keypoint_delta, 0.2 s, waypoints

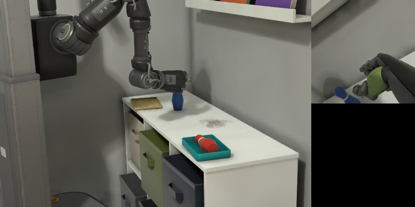R 68 390 1871, 11 25 96, 99 4 -13, 39, tips 16 22 113, 25 76 114, 7 79 114, -12 46 64, -26 44 58. Camera 546, -1 25 97, 100 4 0

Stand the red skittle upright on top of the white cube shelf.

R512485459489538486498535489t500499500i500504500m500501500r500501500l500500500
